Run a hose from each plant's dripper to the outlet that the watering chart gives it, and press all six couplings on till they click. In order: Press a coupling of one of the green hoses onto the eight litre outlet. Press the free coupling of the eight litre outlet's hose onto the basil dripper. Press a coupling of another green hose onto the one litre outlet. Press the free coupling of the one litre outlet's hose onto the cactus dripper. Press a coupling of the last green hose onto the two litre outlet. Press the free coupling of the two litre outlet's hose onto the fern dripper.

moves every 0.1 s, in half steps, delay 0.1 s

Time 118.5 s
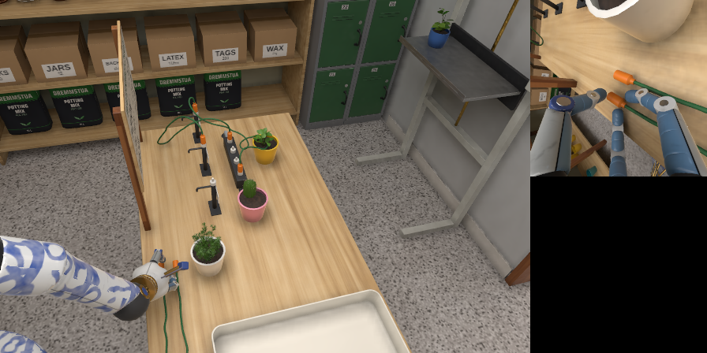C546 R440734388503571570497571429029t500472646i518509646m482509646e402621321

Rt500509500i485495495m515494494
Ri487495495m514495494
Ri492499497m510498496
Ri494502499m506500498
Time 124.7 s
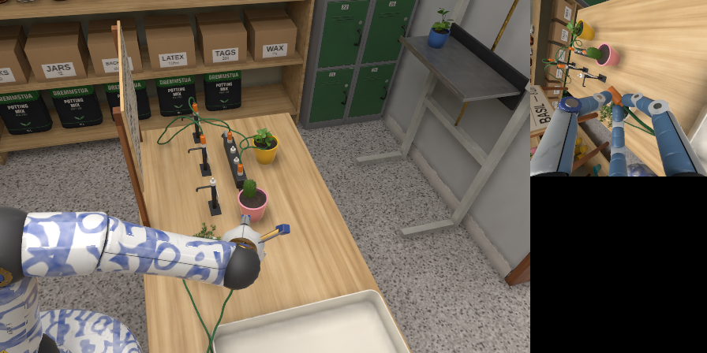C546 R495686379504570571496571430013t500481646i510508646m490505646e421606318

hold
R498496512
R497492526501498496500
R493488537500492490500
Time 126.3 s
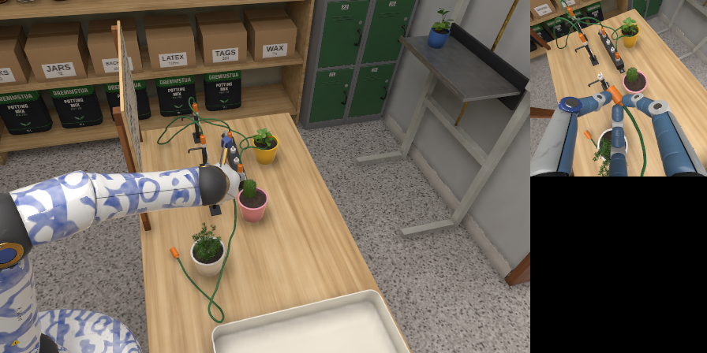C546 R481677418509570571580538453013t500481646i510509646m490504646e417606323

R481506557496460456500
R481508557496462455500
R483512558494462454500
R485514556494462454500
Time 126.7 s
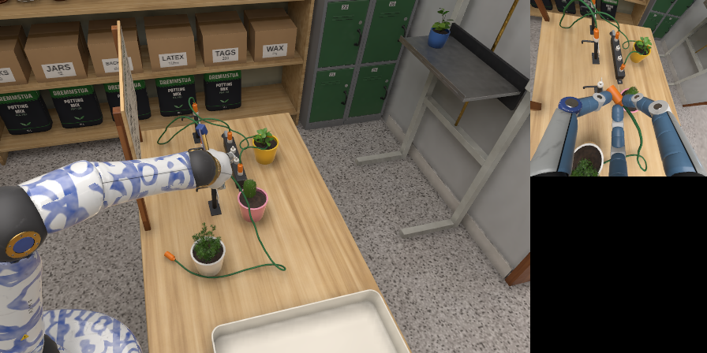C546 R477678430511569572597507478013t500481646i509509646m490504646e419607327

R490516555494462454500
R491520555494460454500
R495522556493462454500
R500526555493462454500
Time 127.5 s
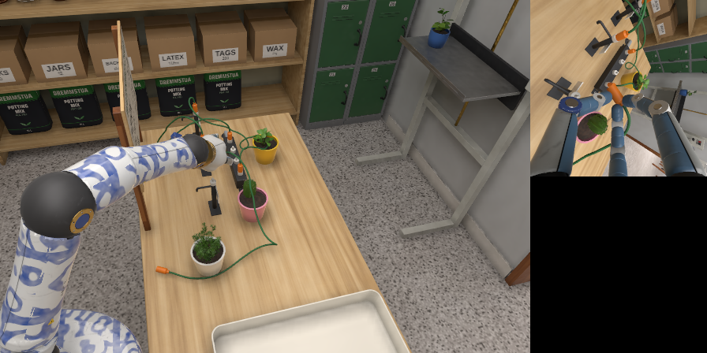C546 R475688454516567572577445534013t500481646i509509646m490503646e429615342

R513540558493462454500
R517542558492464456500
R521544559492466456500
R522544555491468460500
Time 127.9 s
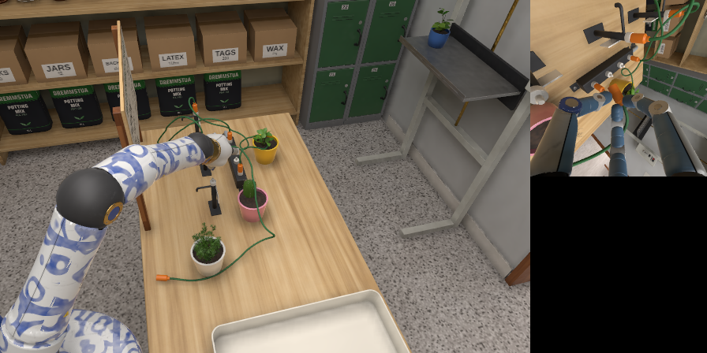C546 R477697466518566573544428554013t500481646i509510646m490503645e435623352

R522540553492472466500
R522532547495478473500
R518528542496484477500
R514522533497488483500
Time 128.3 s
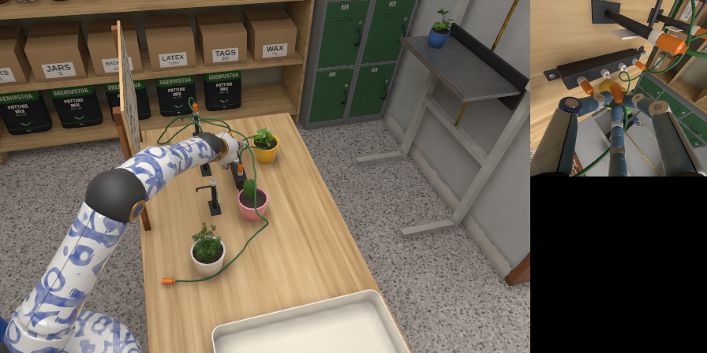C546 R482705477520566573512425565012t500481646i509510646m491502645e440633362

R509514526498492489500
R508510522
R505508517500500498500
hold
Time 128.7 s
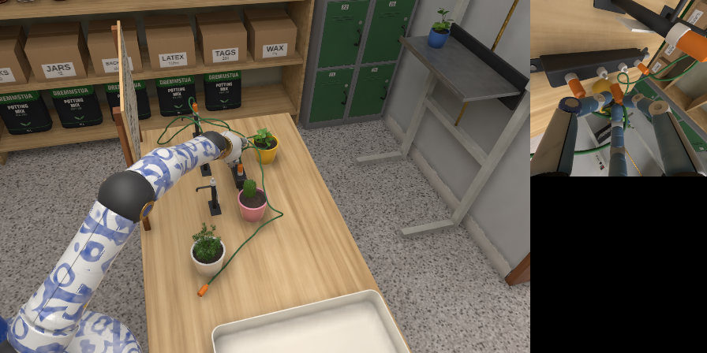C546 R484709483520566573501426567012t500481646i509510646m491502645e441640367

R500500502
hold
hold
hold
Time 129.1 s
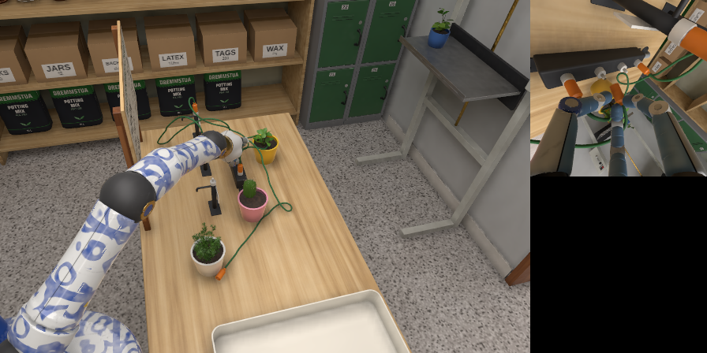C546 R485709485521565573501425567012t500481646i509510646m491502645e441641368

hold
hold
hold
hold
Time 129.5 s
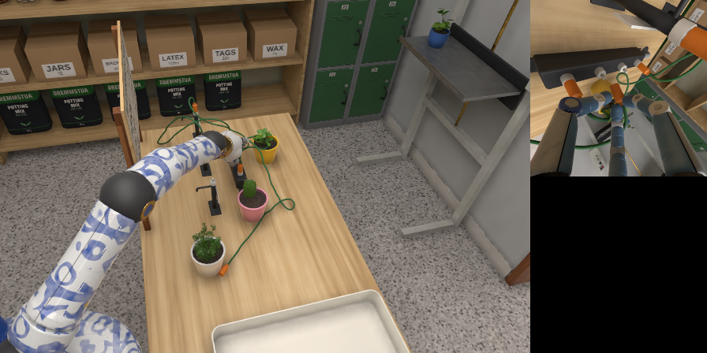C546 R484709485521565573501425566012t500481646i509510646m491502645e441641368

hold
hold
hold
hold
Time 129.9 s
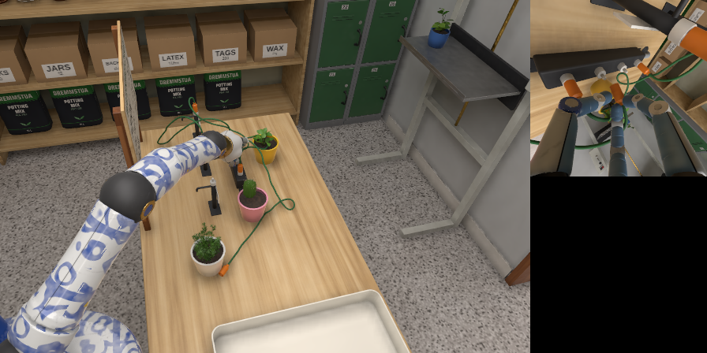C546 R485709485521565573501425566012t500481646i509510646m491502645e441641368

hold
R504500503494498499500
R505502507486498497500
R504504509476498496500
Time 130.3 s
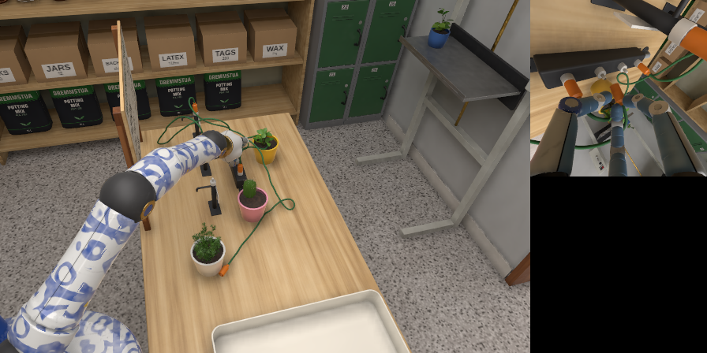C546 R485709485521566572501426567012t500481646i509510646m491502645e441641369

R502504511471496494500
R504502511467496494500
R504504511465496493500
R504502511471496494500
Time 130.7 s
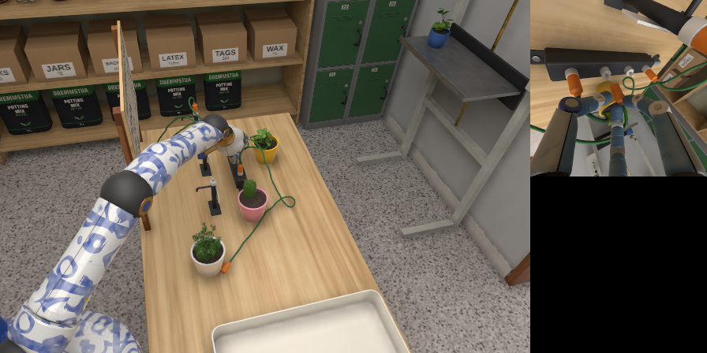C546 R485711486521578559496441580012t500481646i509510646m491502645e437650377

R501504506480498496500e500632545
R500504500e501592527
R496504499496500497500e500542510
R500504500e498504500
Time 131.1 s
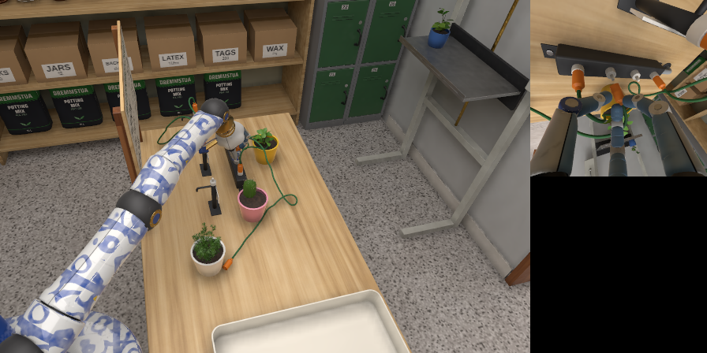C546 R486712487523586546493454589012t500481646i509510646m491502645e437672386

R502504500e498488498
R502502500e501490494
Re501496496
hold
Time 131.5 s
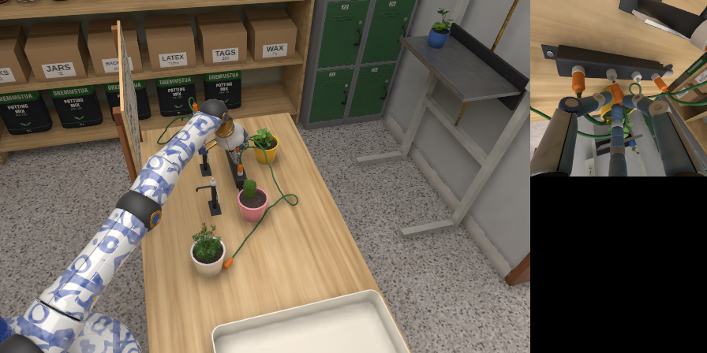C546 R486713487523586546493454589012t500481646i509510646m491502645e437672386

R500500500500500500500
hold
hold
R498504500498498498500
R496510501497498495500
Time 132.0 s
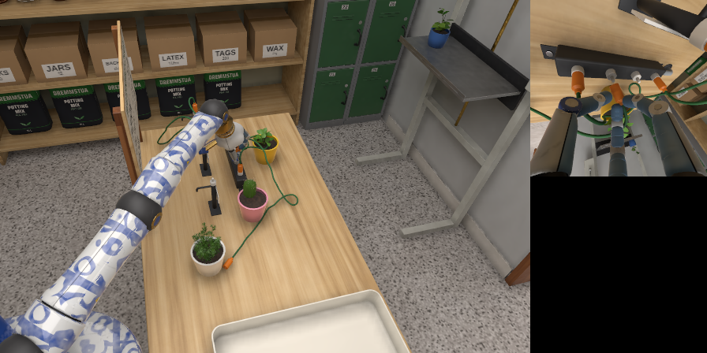C546 R486712487523586546493454589012t500481646i509510646m491502645e437672386

R497510504
R500510502
R500510500e502496500
R500508500e501484496
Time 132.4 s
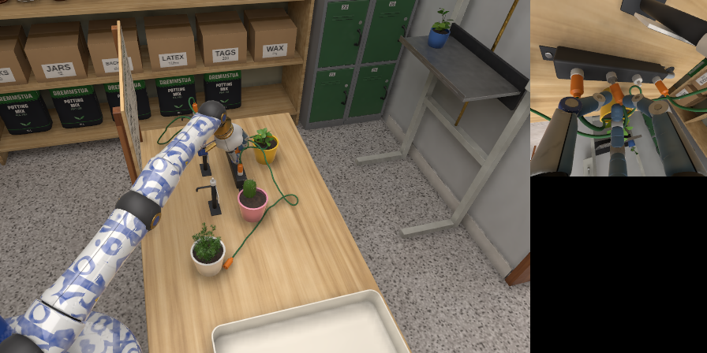C546 R485715488524586545492456589012t500481646i509510646m491502645e436673386

R496506497
R495506493
R494502489
R492502486
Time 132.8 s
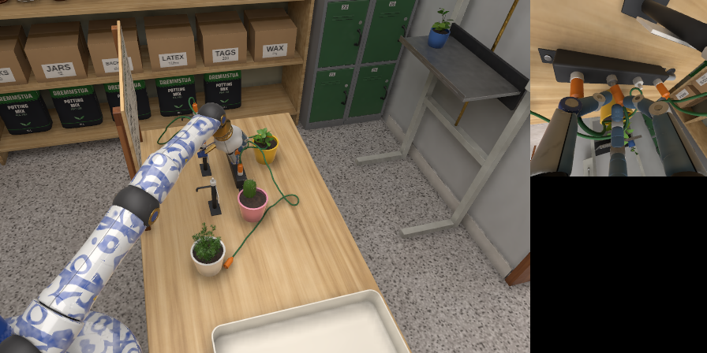C546 R485716487525586545492455589013t500481646i508512646m491503645e436666385

R494504489
R494508489
R497512493
R497516495
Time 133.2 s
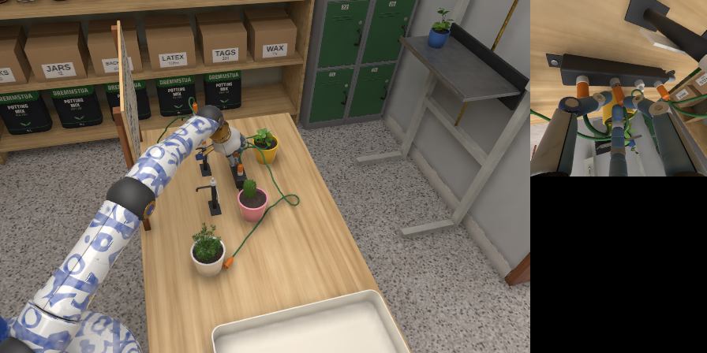C546 R484716485525585546492455589014t500481646i508512646m490505646e436658382

R498520500m507498497
R498524500i497495498m507496497
hold
Ri498495499m508495496
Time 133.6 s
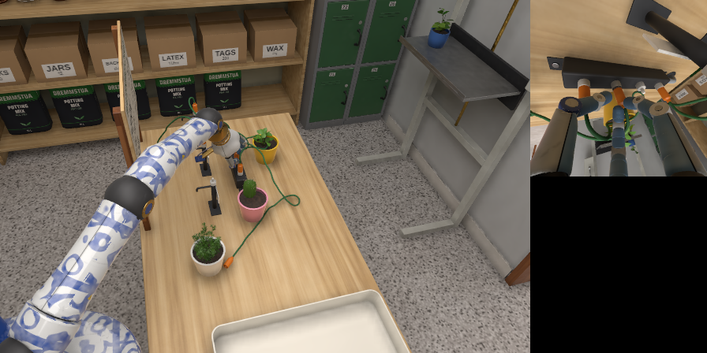C546 R483717485525585546491455589016t500481646i507513646m488506646e436657381

R500508500
R500500500
R500494502
R500490502
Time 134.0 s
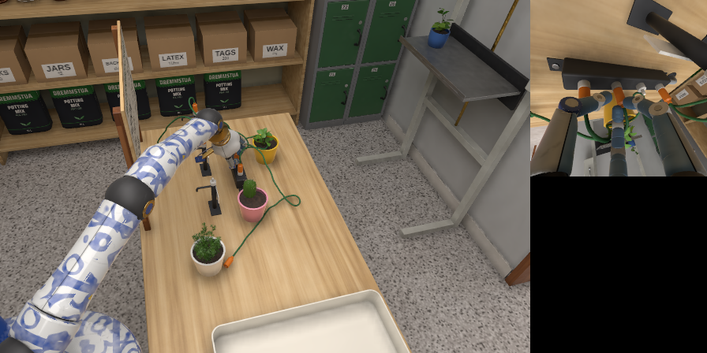C546 R484717485525585546491455589015t500481646i507512646m488505646e436657381

R500490500i496497498m506499497
Ri493498497m505501498
R500496500i492498497m505501499
Ri491498497m506501498
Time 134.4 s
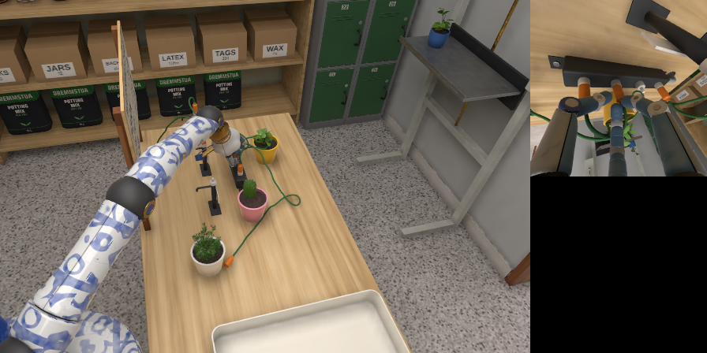C546 R484716485524586545492456589010t500481646i507509646m492501644e436658382

Rm507501498
hold
Rt500491500i507504499m492505499
Ri508505499
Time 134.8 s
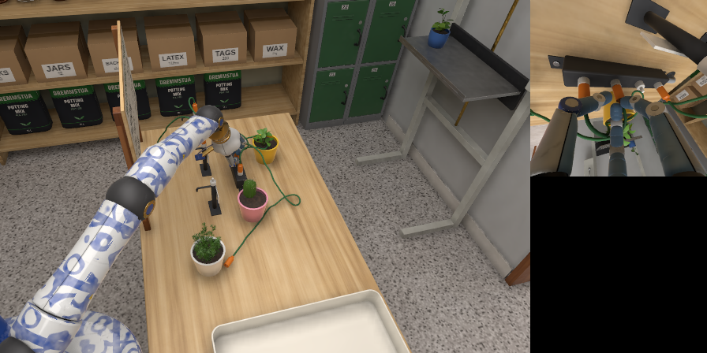C546 R484716485524586545492456589009t500481646i506508646m492501645e436658382

Ri508505499
Ri511505500m490507501
Ri507500501m494506502
Ri504498501m496505503
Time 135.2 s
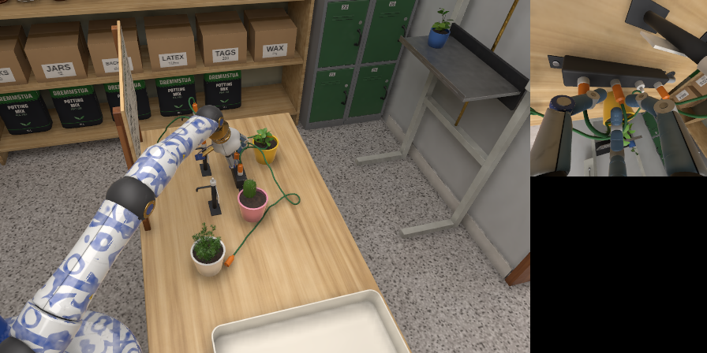C546 R484716485524586545492456589026t500472646i514513645m485505643e436658382

Ri501497501m499503502
Rm500502502
hold
hold
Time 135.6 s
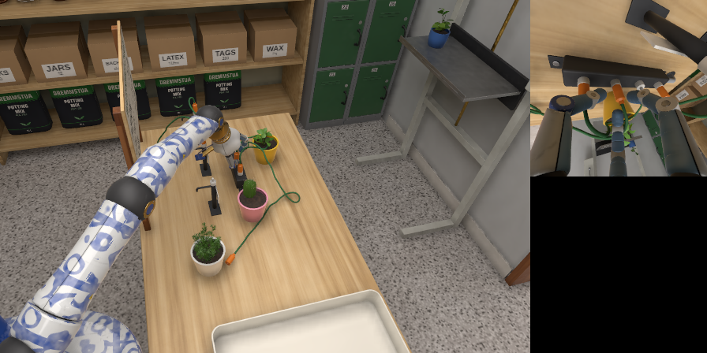C546 R484716485524586545492456589031t500472646i518511646m482509645e436658382

hold
R498494498
R497486493
R494476489
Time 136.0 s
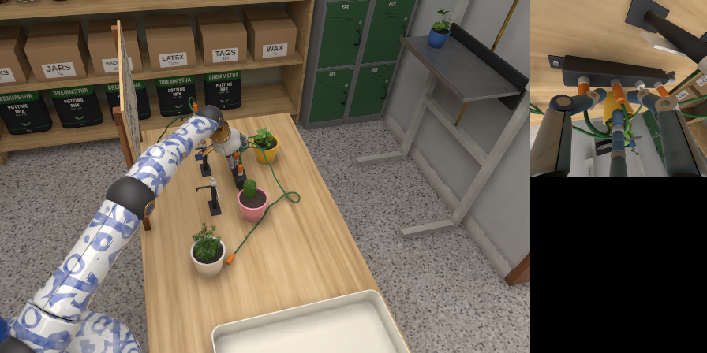C546 R484716485524586545492456589030t500472646i518511646m482509646e436658382

R493468484
R489458482
R488452479
R486446475
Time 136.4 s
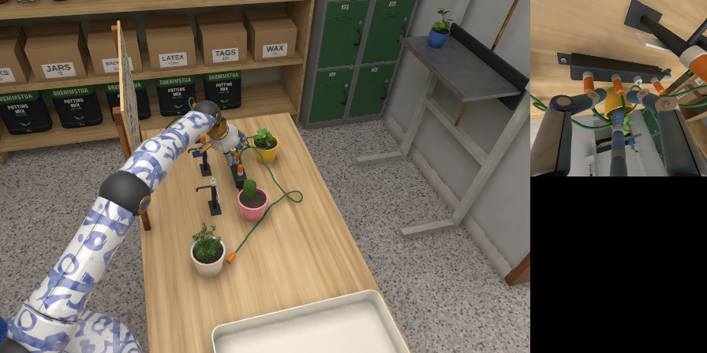C546 R482709482525586545492455589031t500472646i518511646m482510646e435650379

R487442471
R491448462497502504500
R496460448492506509500
R503474429487510514500
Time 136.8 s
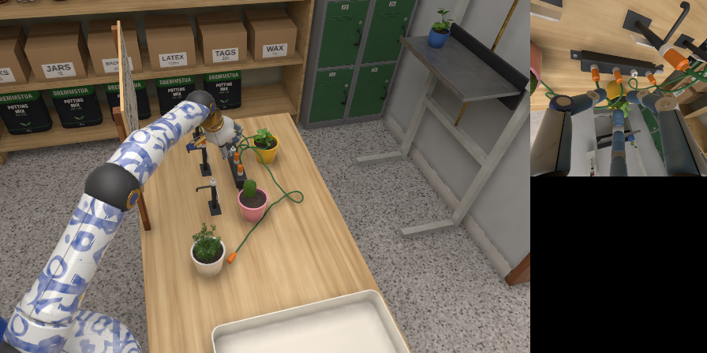C546 R480698476524586545492455589031t500472646i518511646m482510646e433640373

R508484414484514519500
R509490400477520524500
R508494394472524529500
R505498389467528532500
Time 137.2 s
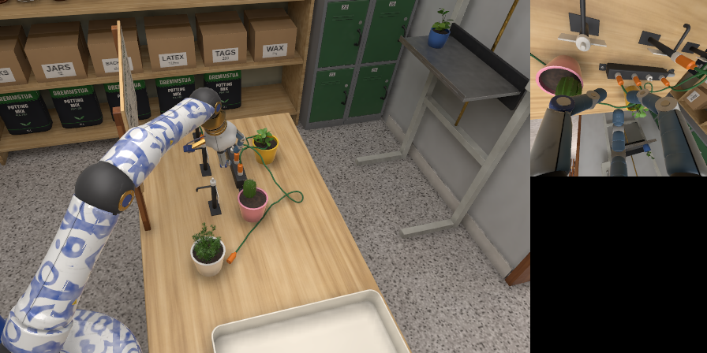C546 R480694459517593534506465593031t500472646i518511646m482510646e434632365

R505500389463530532500
R501502390462532529500
R499502390460532529500
R499500390459530525500
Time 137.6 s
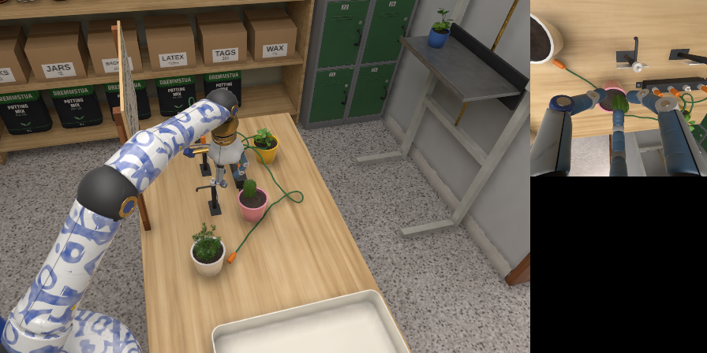C546 R481694436501600509531491595031t500472646i518511646m482510646e437630360

R502500394461528521500
R508500406466524518500
R519500420471520515500
R535508454476516510500
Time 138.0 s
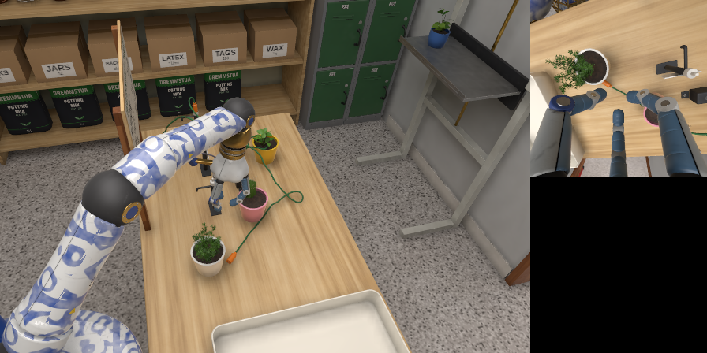C546 R481694413485598486548519585031t500472646i518511646m482510646e440630358

R546520484480512506500
R538528501487508506500
R526532505491504504500
R512526502494502501500
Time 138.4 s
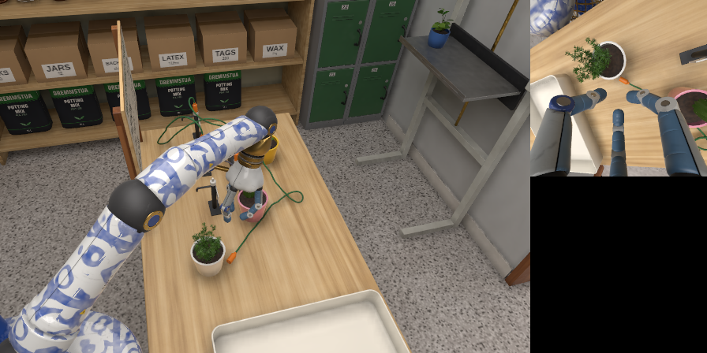C546 R488697408478594475554533577031t500472646i518511646m482510646e448640362

R504520501
R500510500
hold
hold
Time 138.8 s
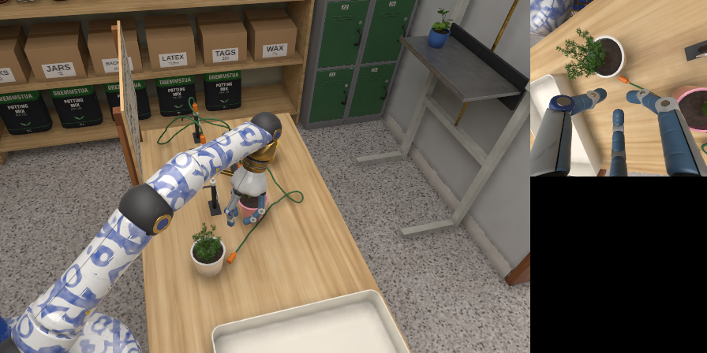C546 R490701408477593472555536576031t500472646i518511646m482510646e450644364

hold
Rt500510500
Rt500517498
Rt500526489
Rt500530479
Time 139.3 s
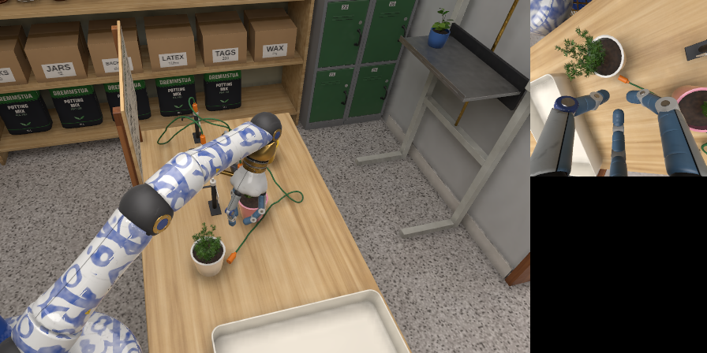C546 R490701408478593472555536576026t500480646i518511646m482510646e450644364

Rt500527477
Rt500521481
Rt500516484
Rt500514486
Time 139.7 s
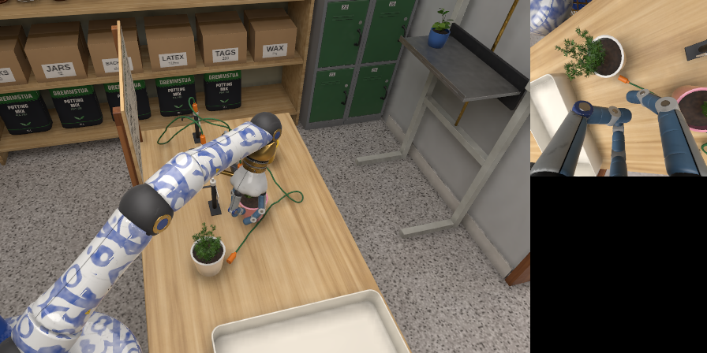C546 R490701408478593472555536576021t500513623i518511646m482510646e450644364

Rt500510485
Rt500505488
Rt500502493
Rt500500495
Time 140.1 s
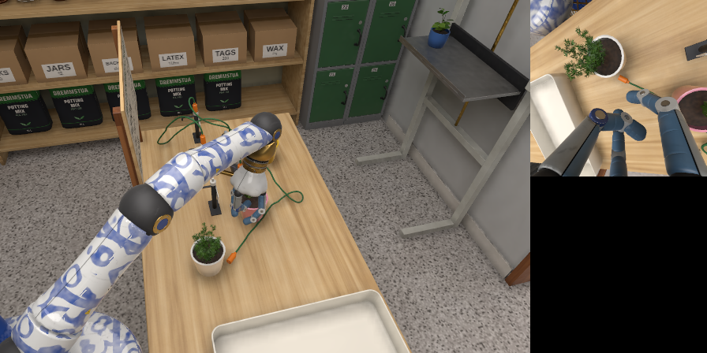C546 R490701408478593472555536576031t500528605i518511646m482510646e450644364

R500502500t500499496
R498514500500498500500
R498528500500496500500
R498544500500492500500
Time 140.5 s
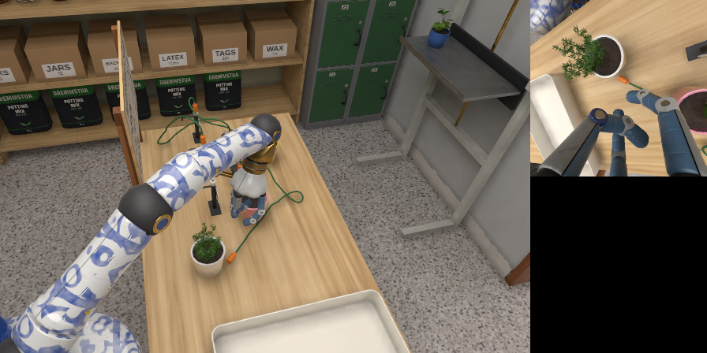C546 R489704408478593472554536576030t500527599i518511646m482510646e449644364

R496556499500488500500
R496560499500486500500t500501501
R496556499500488500500
R496548499500492498500t500501501
